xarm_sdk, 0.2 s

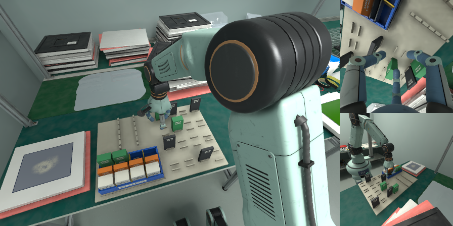R 469 122 902, -2 3 -100, 100 0 -2, 53, tips 0 -35 147, 30 17 147, -29 17 147. Base. Camera 52 190 1437, 63 -17 -75, -26 -96 0
arm.set_servo_cartesian([469.4, 121.8, 902.2, -179.0, -1.6, 90.0])
arm.set_gripper_position(317)
arm.move_thumb(0.0, -34.7, 146.6)
arm.move_index(30.2, 17.5, 146.9)
arm.move_middle(-29.3, 17.3, 146.7)
base.move(0.0, 0.0, 0.0)

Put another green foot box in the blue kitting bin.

arm.set_servo_cartesian([489.4, 72.8, 903.2, -179.5, -1.0, 90.5])
arm.set_gripper_position(320)
arm.move_thumb(0.0, -34.6, 147.0)
arm.move_index(30.1, 17.5, 146.9)
arm.move_middle(-29.6, 17.4, 146.7)
base.move(0.0, -0.1, 0.0)
